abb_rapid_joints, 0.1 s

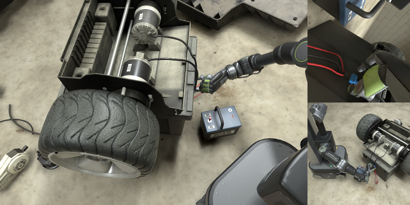R joints 102 42 17 75 58 -67 129, 545 -143 219, 84 50 -20, -51 86 -4, 24, tips 16 23 114, 17 77 113, 6 50 71, -12 46 64, -26 44 58. Torso joints 136. Camera 172 295 1119, 42 -23 -88, -63 -77 -10
MoveAbsJ [101.5,41.7,16.9,75.0,58.2,-67.1,128.6], vmax, fine, tool0;
g_MoveTo 24.3;
Set_thumb [16.4,23.1,113.5];
Set_index [17.3,77.4,113.1];
Set_middle [6.5,49.9,71.0];
Set_ring [-12.0,46.1,64.0];
Set_little [-25.7,44.3,58.4];
Set_torso [135.8];

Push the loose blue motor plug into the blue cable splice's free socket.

MoveAbsJ [101.3,41.5,17.1,74.6,58.3,-67.2,128.7], vmax, fine, tool0;
g_MoveTo 17.5;
Set_thumb [16.4,27.9,112.0];
Set_index [17.3,75.5,113.1];
Set_middle [6.5,49.9,69.5];
Set_ring [-12.0,46.1,62.5];
Set_little [-25.7,44.3,57.4];
